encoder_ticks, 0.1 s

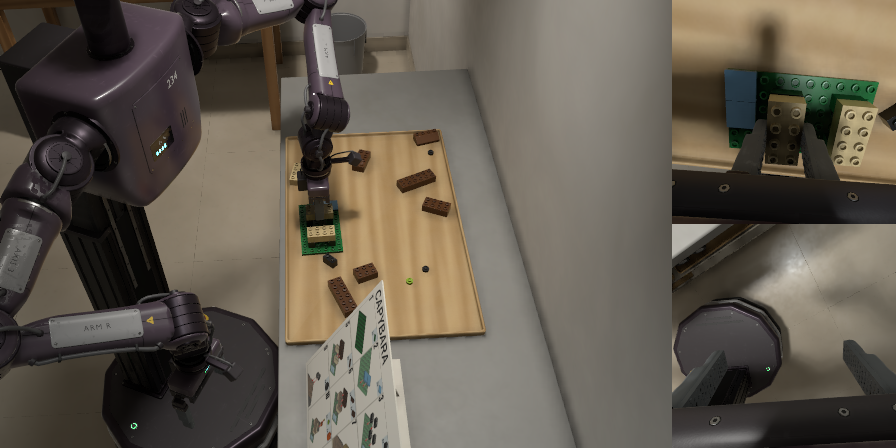R joints 52 77 -83 124 -69 -23 132, 306 -298 68, 0 0 -100, 0 -100 0, 110. L joints 73 63 -107 122 -66 -23 -8, 317 237 58, 0 0 -100, 45 -89 0, 31. Torso joints 781. Base. Camera 824 -846 1286, -27 63 -73, 93 37 -3
2642,2924,1104,3456,1267,1787,3549,110,2874,2766,835,3441,1297,1781,1958,31,781,0,0,2048

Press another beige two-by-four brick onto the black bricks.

2642,2924,1103,3456,1267,1787,3549,110,2869,2766,833,3437,1305,1777,1952,0,781,0,0,2048
